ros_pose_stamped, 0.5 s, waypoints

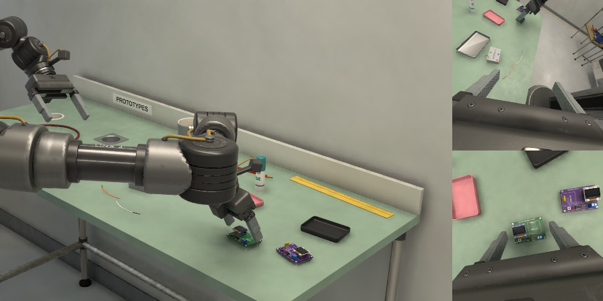R 590 -438 35, 44 -11 -89, -23 -97 0, 86. L 544 88 192, -13 -79 -59, -98 1 20, 110. Camera -545 -1227 763, 75 55 -37, 61 -80 3
right_pose: {position: {x: 0.5900, y: -0.4377, z: 0.0345}, orientation: {x: 0.966, y: -0.113, z: 0.233, w: 0.028}}
right_gripper: {position: 0.0860}
left_pose: {position: {x: 0.5438, y: 0.0875, z: 0.1920}, orientation: {x: 0.659, y: -0.603, z: 0.245, w: 0.378}}
left_gripper: {position: 0.1100}

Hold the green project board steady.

right_pose: {position: {x: 0.5996, y: -0.4393, z: 0.0166}, orientation: {x: 0.965, y: -0.113, z: 0.234, w: 0.028}}
left_pose: {position: {x: 0.5436, y: 0.0874, z: 0.1921}, orientation: {x: 0.658, y: -0.603, z: 0.245, w: 0.378}}
